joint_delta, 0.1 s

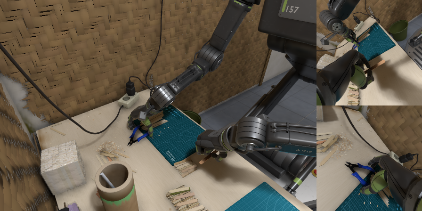R joints 16 14 -19 74 -19 -82 86, 481 -313 16, 0 0 -100, 38 -93 0, 80, tips 15 -1 124, 24 94 125, 6 94 125, -10 40 66, -22 39 60. L joints 39 23 -73 86 68 -47 -37, 384 -26 63, 0 -4 -100, -8 100 -4, 0, tips 17 -34 107, 19 -55 108, 6 -44 64, -10 -42 58, -21 -41 52. Torso joints 207. Camera 767 264 600, -44 -68 -58, -82 57 -3

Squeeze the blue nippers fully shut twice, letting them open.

R500500500500500500500501t500500500i500500500m500500500r500501500l500500500 L499544515499555498438499t501496498i501504497m500500500r500500500l501500500
